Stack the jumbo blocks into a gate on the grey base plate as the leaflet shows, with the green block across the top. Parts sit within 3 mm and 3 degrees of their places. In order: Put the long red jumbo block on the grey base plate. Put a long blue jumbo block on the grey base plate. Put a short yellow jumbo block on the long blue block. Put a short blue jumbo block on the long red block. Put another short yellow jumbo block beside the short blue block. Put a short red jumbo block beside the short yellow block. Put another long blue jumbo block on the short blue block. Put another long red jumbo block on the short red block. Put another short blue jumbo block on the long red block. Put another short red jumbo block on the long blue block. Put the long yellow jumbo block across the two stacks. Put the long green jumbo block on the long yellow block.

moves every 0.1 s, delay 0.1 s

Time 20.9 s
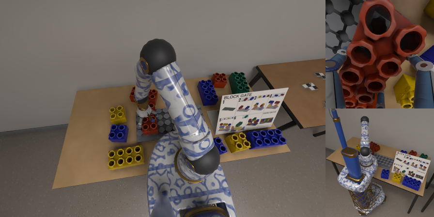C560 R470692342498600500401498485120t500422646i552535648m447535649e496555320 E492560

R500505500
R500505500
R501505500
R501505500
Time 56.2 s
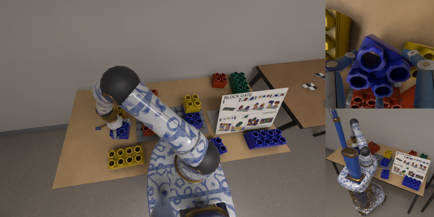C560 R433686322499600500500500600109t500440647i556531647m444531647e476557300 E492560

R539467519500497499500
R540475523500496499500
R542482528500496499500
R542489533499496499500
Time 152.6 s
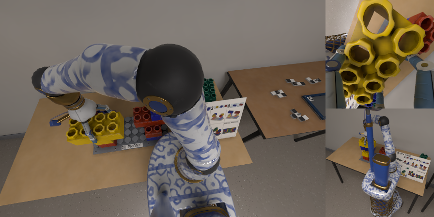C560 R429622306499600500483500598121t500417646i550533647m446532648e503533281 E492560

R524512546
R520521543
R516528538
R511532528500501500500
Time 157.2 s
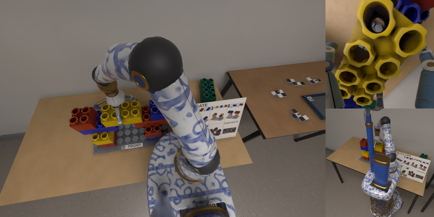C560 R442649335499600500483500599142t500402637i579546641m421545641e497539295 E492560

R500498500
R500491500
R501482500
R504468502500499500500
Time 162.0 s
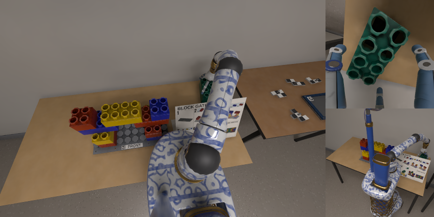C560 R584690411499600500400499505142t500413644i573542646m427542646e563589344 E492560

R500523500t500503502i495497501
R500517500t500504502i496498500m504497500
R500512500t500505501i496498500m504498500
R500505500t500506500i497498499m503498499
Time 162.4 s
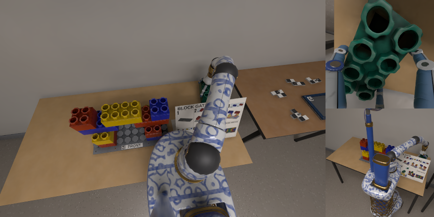C560 R584699411499600500400499505142t500417647i567538647m433539647e563595345 E492560

Rt500501500i497498500m504498500
Rt500499500i496498500m504498500
Ri496498500m504497500
Ri496498500m504497500
Ri496497500m504497500
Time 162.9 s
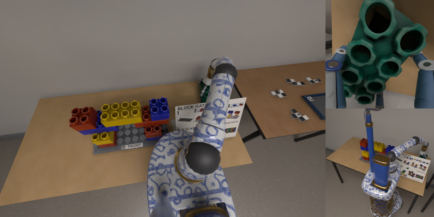C560 R584700411499600500400499505134t500418646i562536647m439536647e563595345 E492560

Ri496497500m499500500
Ri496497500
Ri495497500
Ri495496500
Ri495496501
Ri495495501
Ri495495501
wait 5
Rt500509502i495495501m505497501
Rt500512503i491493502m509495502
hold
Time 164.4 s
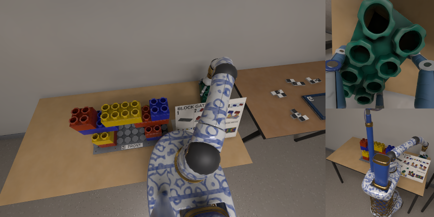C560 R584700411499600500400499505129t500419646i557535646m440535647e563595345 E492560

Ri490492501m508495501
Rt500509503i489490501m507494501
R500499500t500510503i488489501m508493501
R498493500t500512503i488488501m508492501e495493500
R495484499t500514504i487487501
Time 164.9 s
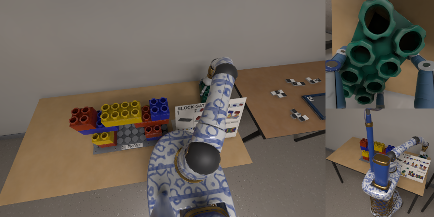C560 R584700411499600500400499505124t500420646i554535647m444534647e563595345 E492560

R487470497t500515503i487486500m508491501
R477459494i486484500m510490501
R467457492500499500500t500516504i485483500m511489501
R462459490500498500500t500517504i485482500m512488501
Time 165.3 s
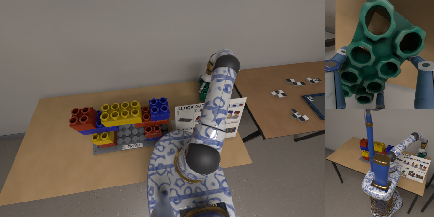C560 R577687409499600501400499505122t500421646i553535647m445534648e559583343 E492560

R459460489
R458461487499498500500
R458461487499498500500
R458461486499498500500i487481500m509489501
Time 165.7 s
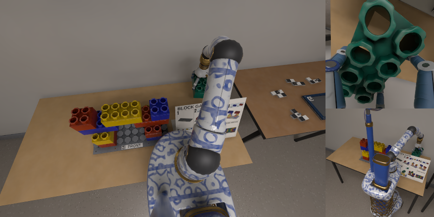C560 R560671404500600501400500503121t500421646i552535647m446533648e550566337 E492560

R458461486499498500500
R458461485
R459461485499498500500
R459461484
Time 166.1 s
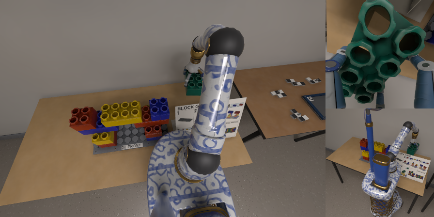C560 R543655398500600501400500500121t500420646i552534647m446533648e541553328 E492560

R459461483t501518505i487481500m507489501
R460461483499498501500
R460461482
R460461481499498500500t501519505i488480500m506489501
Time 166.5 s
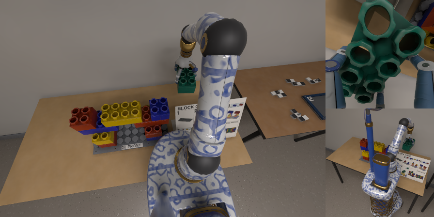C560 R526640391500600501400500498121t500420646i552534647m446533648e534543318 E492560

R459462480
R459464480500498500500
R456471478
R453479475499498500500t501519505i489480500m505489501
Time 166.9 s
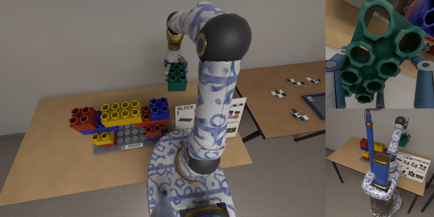C560 R510625382500600501400500496121t500420646i553534647m446533648e529537308 E492560

R452487472499498500500
R451493470499497500500
R452495468t501520505m504488500
R452496468500498501500
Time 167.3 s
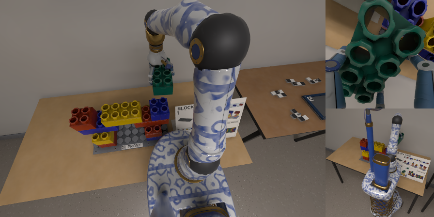C560 R487620368500600500400500492122t500419646i553534647m446533648e523533299 E492560

R453496467500498501500
R454497466500497500500t501520505
R455496465t501520505i489481500m503488500
R455496464499498501500t501520505
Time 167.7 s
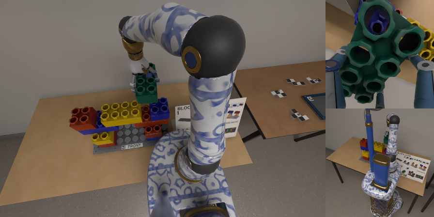C560 R470619356500600501401500489122t500419646i553534647m446533648e519532296 E492560

R456496463499498501500t501520505
R457497463499497501500t501520505
R457497462t501520505
R460499462500498500500t501520505m503488500
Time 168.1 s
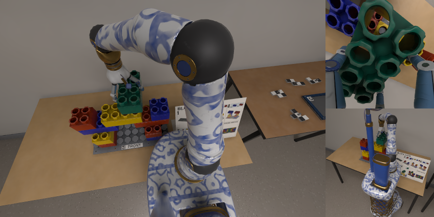C560 R452618340500600500401500487122t500419646i552534647m446533648e515532293 E492560

R467506468500498500500t501520505
R476514476t502520505
R487516487t502520505
R495512494t502521505
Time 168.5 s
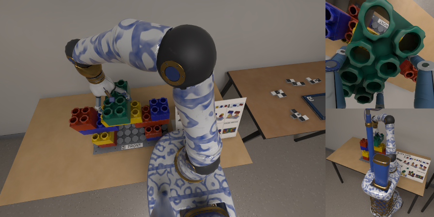C560 R439621328500600500401500485122t500419646i552534647m445533648e509534293 E492560

R499506498t502521505
Rt502521505
Rt502521505
Rt502521505
R500500500t502521505
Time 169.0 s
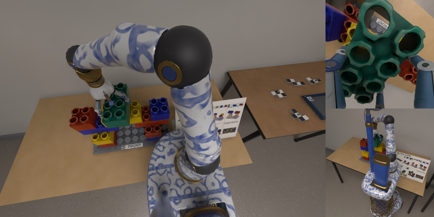C560 R438624327500600499401499485122t500420646i552534647m445533648e508534293 E492560

R500502500500499501500t502521505i489481500
R500504499t502521505
R500504499501499501500t502521505
R500505499t502521505
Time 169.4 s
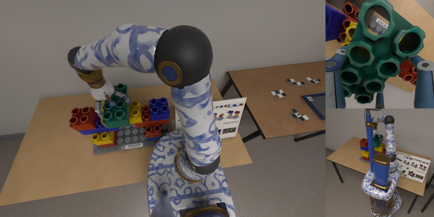C560 R438625327498600500401498484122t500420646i552534647m445533648e508534293 E492560

R500505500t502521505
R500505500t502521505
R500505500t502521505
R501505500t502521505
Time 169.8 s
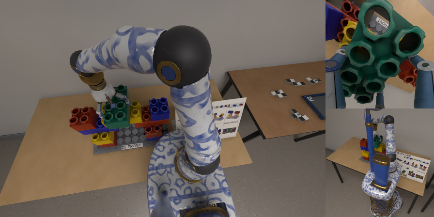C560 R438628327498600500401498483122t500420646i552534647m445533648e507534294 E492560

R501505500t502521505
R500505500t502521505
R500505500t502521505m503488500
R500505500t502521505
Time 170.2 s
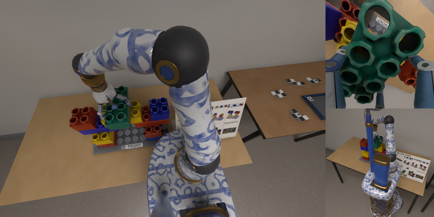C560 R438630327498600500401498483122t500420646i552534647m445533648e507535294 E492560

R501504500t502521505
Rt502521505
R500499500t502521505
Rt502521505
Rt502521505
Rt502521505
Rt502521505
Rt502521505
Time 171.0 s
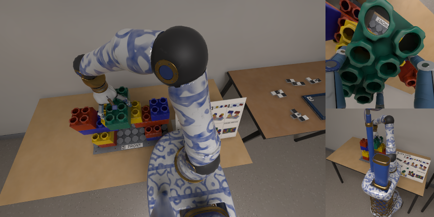C560 R438631327498600500401498483122t500420646i552534647m445533648e506535295 E492560

R500500500t501512504i493489501m503494501
R500501500500499500500t500502501i499498500m500499500
R500502500t500499500i501500500m499500500
R500502500500500500500t500499500i502500500m498501500
Rt500499500i503500500m498501500
Rt500499500i503500500m497501500
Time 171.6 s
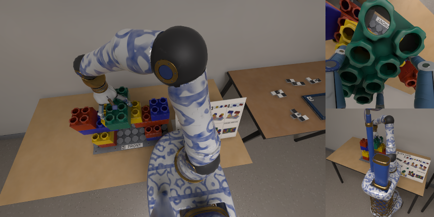C560 R438631327498600500401498483126t500416645i553536647m444534648e506535295 E492560

Rt500497501i512504500m490505500
Rt500494498i521507498m485507498
Rt500491494i524509495m484509496
Rt500492493i513505496
